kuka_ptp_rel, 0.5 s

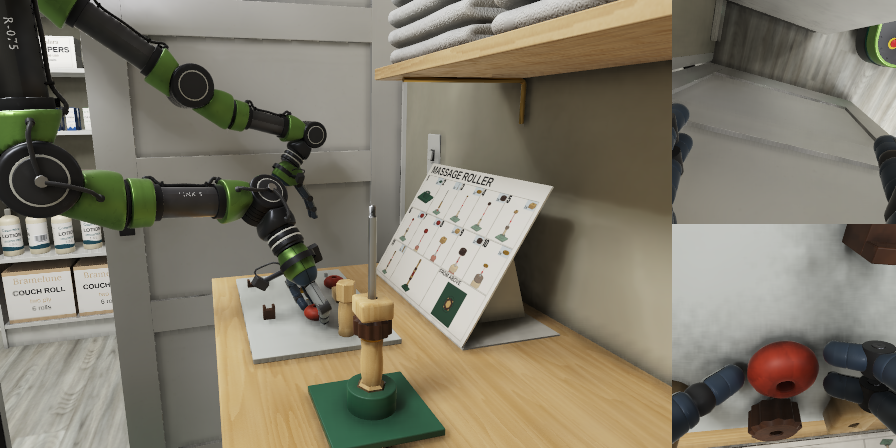R joints -7 -6 90 -39 -75 -66, 498 -231 18, 37 8 -93, 2 100 9, 50, tips 0 -34 131, 12 33 132, -12 33 132. L joints 2 48 28 -1 -116 -2, 636 241 108, 0 0 -100, -100 0 0, 126, tips 0 75 145, 12 -74 147, -12 -74 147. Torso joints 816. Base. Camera 141 -995 378, 45 87 -22, 89 -46 -1

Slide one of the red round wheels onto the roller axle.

R: PTP_REL {A1 -0.01, A2 0.16, A3 -0.39, A4 -0.05, A5 0.18, A6 0.17}
R: GRIP(38.8)
R: SET_thumb({thumb_x 0.0, thumb_y 7.1, thumb_z -1.5})
R: SET_index({index_x 0.0, index_y -6.7, index_z -1.8})
R: SET_middle({middle_x 0.0, middle_y -6.1, middle_z -1.8})
L: PTP_REL {A1 0.00, A2 -0.10, A3 0.21, A4 0.00, A5 -0.11, A6 -0.01}
